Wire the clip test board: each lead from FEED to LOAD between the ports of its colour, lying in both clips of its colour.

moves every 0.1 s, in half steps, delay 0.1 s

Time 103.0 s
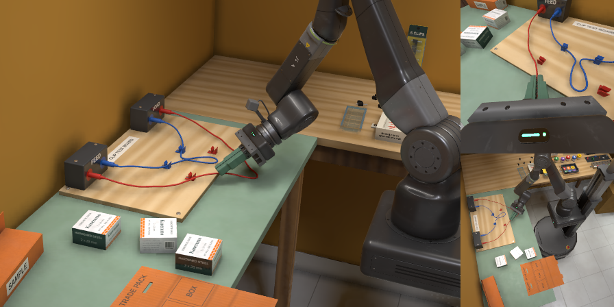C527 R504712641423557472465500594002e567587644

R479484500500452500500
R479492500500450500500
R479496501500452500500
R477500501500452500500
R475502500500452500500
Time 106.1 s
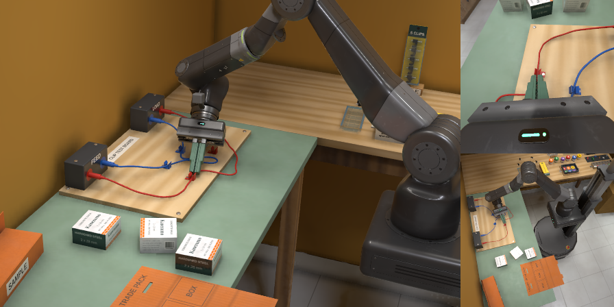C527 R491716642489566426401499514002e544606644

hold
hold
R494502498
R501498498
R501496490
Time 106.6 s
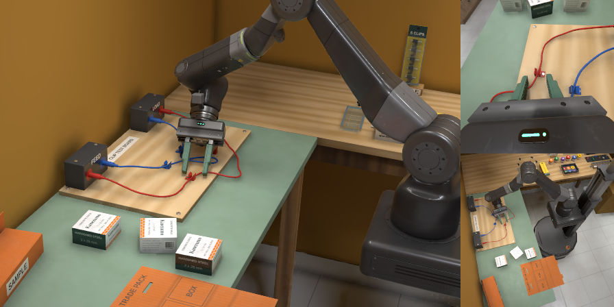C527 R490716642490566426401500514038e544606644

R499490483
R499468483
R502448488500504500500
R504446495502526501500
R506456502504550501500
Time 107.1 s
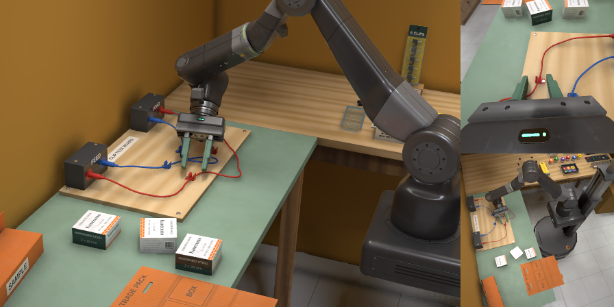C527 R490708639487567427402500517038e549599640

R510466508504562499500
R511474510505566497500
R513480511503566497500
R515480513503566497500
R515484513501566496500
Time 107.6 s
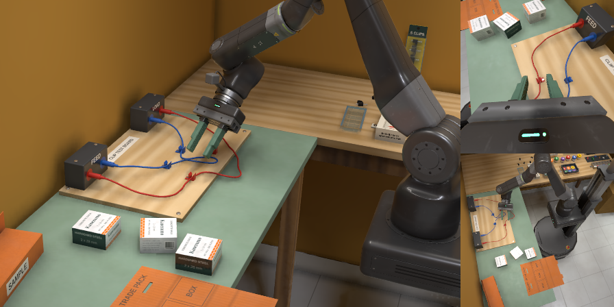C527 R493701641450569448428499569038e566583633

R515486513501566498500
R515490513501566498500
R515490513501566498500
R514492515501566498500
R516494516500568500500
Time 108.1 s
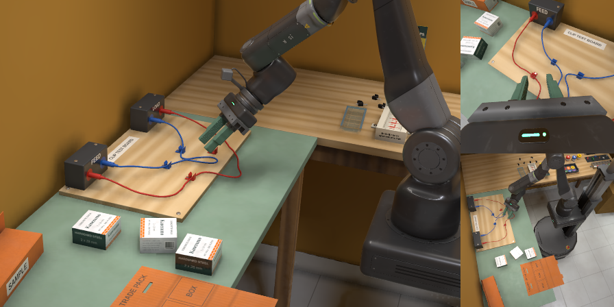C527 R496698645431571486481500598038e577575623

R518496514500568500500
R518498514499564502500
R513498513501548503500
R514504509501532498500
R509502505500522500500e490500478
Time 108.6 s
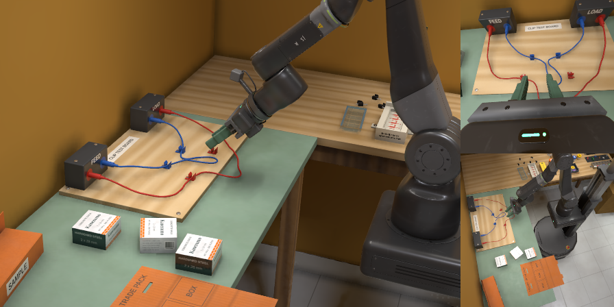C527 R500698649433570522532501595038e580572617

R504498506501522503500e492502480
R503496505501522503500
R510502508501526503480
R515504511503542503500
R521506513503558503500
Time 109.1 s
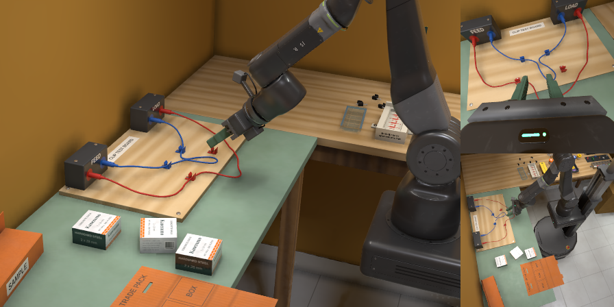C527 R502698651438570537552501585038e578573614

R524508516505566504500
R526510517507566504500
R526514517509566505500
R530516518511566504500
R531520521514564502500
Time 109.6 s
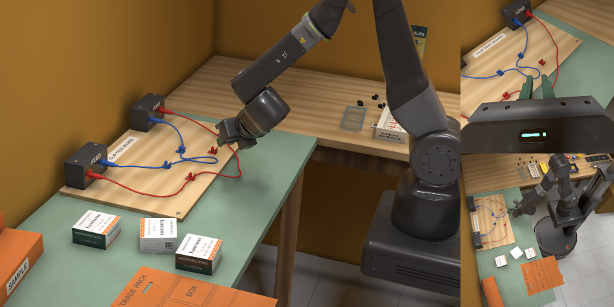C527 R508701655467565569590501543018e568577610

R531522521514560502500
R528522517511544499500
R523518514507526498500
R516510509504512499500
R508502502502504501500
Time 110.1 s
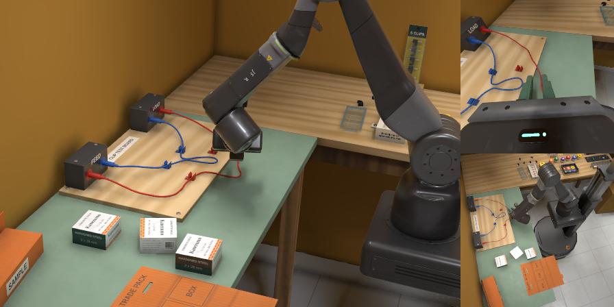C527 R516707660502556583600500497018e552587611

hold
hold
R501502511500492500500
R503504522500484500500
R506508527498478499500
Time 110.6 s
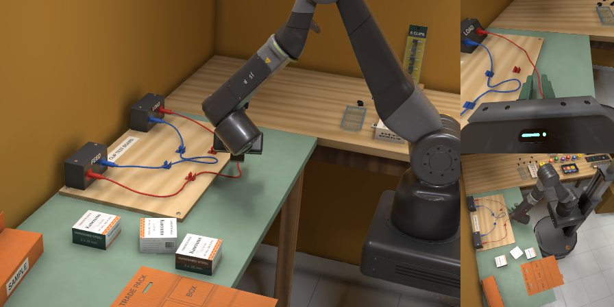C527 R516707662500556583600500500018e552587612

R504512527497474501500
R503526524499482502500
R502538520500492500500
R500536513
R501524504
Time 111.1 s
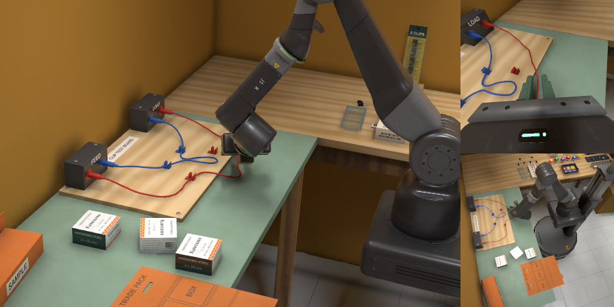C527 R516714668488557581599500515018e549590616

R502512501
hold
hold
R503498499500500500482
hold
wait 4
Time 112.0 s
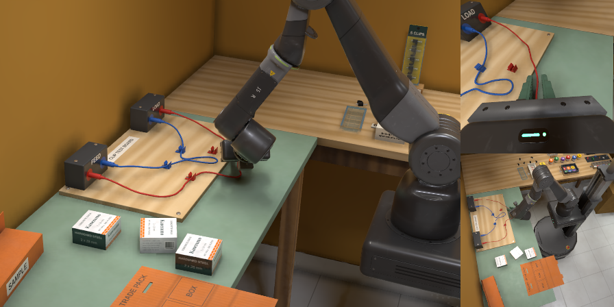C527 R516716668488557581599500515018e547592616

hold
hold
hold
hold
R496480501
R489464503500504500500
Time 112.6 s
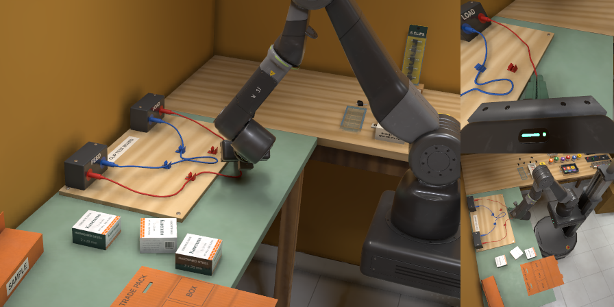C527 R516716668488557581599500515001e547591616

R478462503500518500500
R465472505500532500500
R454486506502538501500
R449496507502538501500
R454502506500530500500
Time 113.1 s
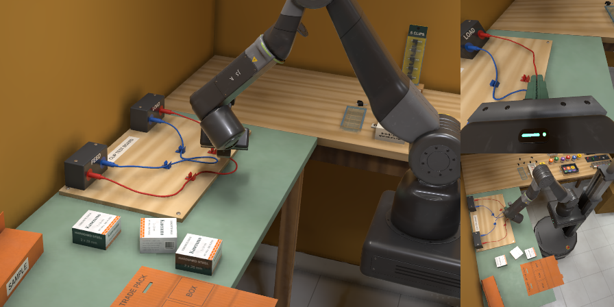C527 R506709670510556582599500488001e546593617

R465504505499518502500
R482502503499508502500
hold
hold
hold
R500502500497506501500
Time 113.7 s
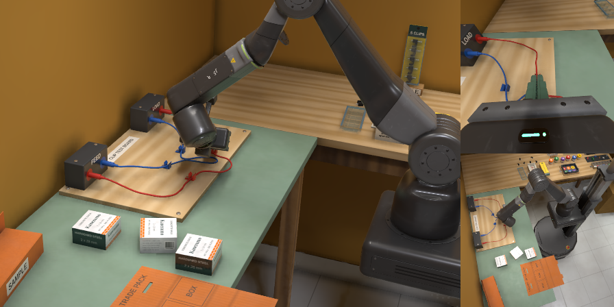C527 R501710670517557581598500480001e542597618

R499504502495514503500
R501508503491520503500
R504510501489522503500
R502512501493516502500
R502514501497508501500
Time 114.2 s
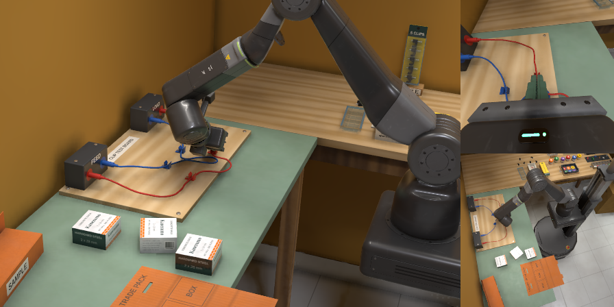C527 R501712671526562574594500467001e541599621

R503512499497508501500
R501508498497512501500
R501506498497516503500
R501506498495520503500
R501504498497518501500
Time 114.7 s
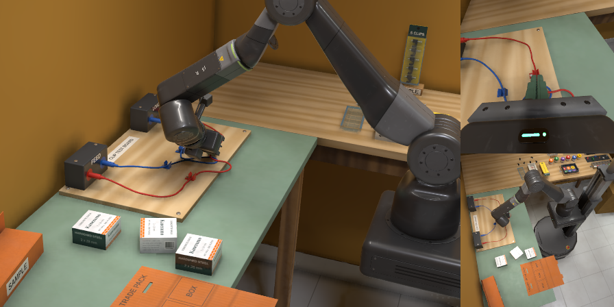C527 R500715671534565568589501455001e538603624

R502504501497512501500
hold
R502502501
R501502498500500500500
hold
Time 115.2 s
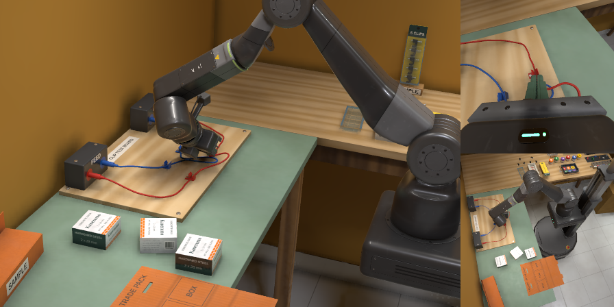C527 R501716671539566565586500448001e537604625

R502498501
hold
hold
hold
hold
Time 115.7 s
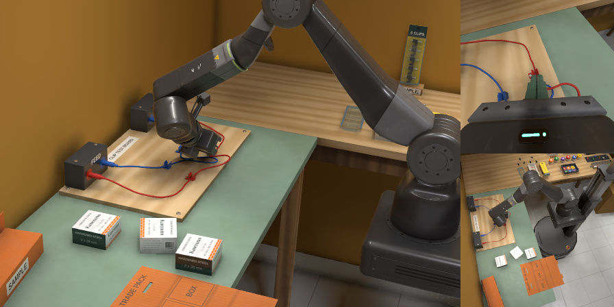C527 R500715671539566565586500448001e537604625

hold
hold
hold
R503498499500500500537
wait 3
R500500500
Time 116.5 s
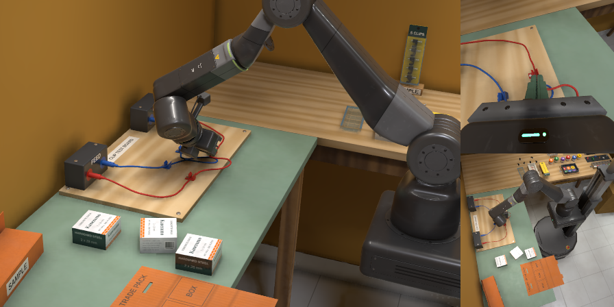C527 R501715671539566565586500448013e537604625

hold
hold
R505498504
R509498511
R510482514
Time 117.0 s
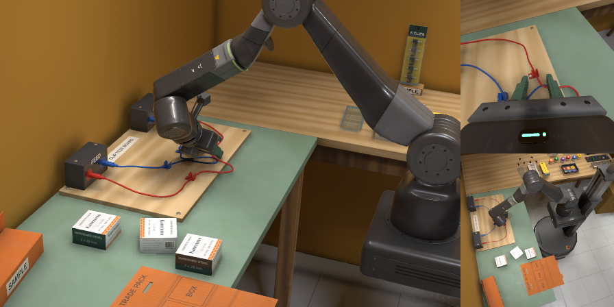C527 R501715672539566565586500448038e538604626

R508456509500500500512
R509440499500498500500
R512438489502492501500
R520446471504484499500
R527456448504476499500
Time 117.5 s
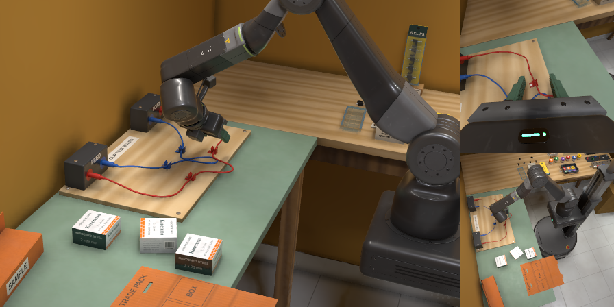C527 R504702670535565568589501454050e546594622

R533462431504468499500
R538462422507462498500
R540460416507458498500
R540460414507458498500
R540462416507460498500
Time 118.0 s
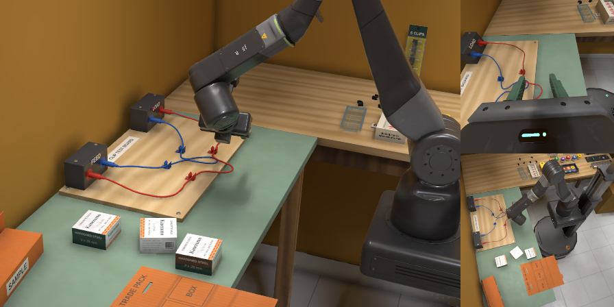C527 R514692649509560579599501487050e563579606

R539464418505464497500
R535468431505472497500
R527476450503482499500
R515488473500490500500
R508496490
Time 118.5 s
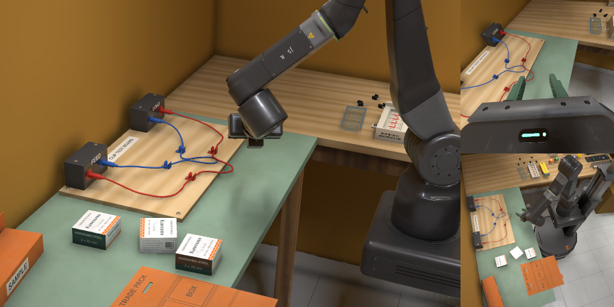C527 R521685633491557581599500511050e577572597

hold
hold
hold
hold
hold
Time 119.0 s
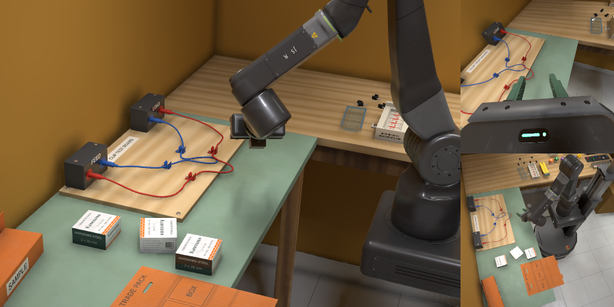C527 R521685633491558581599500511050e577572597

hold
hold
hold
hold
hold
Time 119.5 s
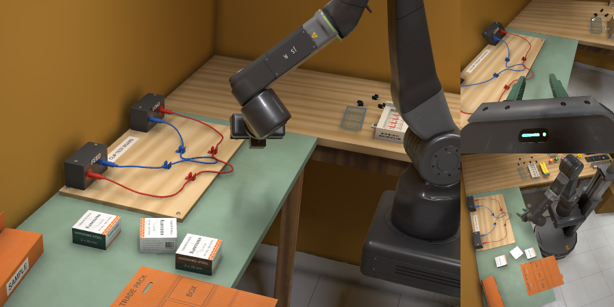C527 R521685633491558581599500511050e577572597

done
